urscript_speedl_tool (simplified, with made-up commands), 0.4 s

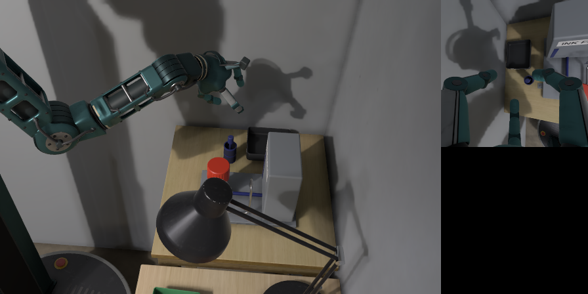R 50 783 923, 48 84 26, -47 50 -73, 68, tips 0 -42 152, 37 21 152, -36 21 152. Base. Camera 1804, 2 72 69, 100 -3 0

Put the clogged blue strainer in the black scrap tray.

speedl(in_tool([-0.021, 0.045, 0.077, 0.00, 0.00, 0.00]), a=5)
rq_move(137)
set_thumb([0.000, 0.000, 0.000])
set_index([0.000, 0.000, 0.000])
set_middle([0.000, 0.000, 0.000])
set_base([0.000, 0.000, 0.000])
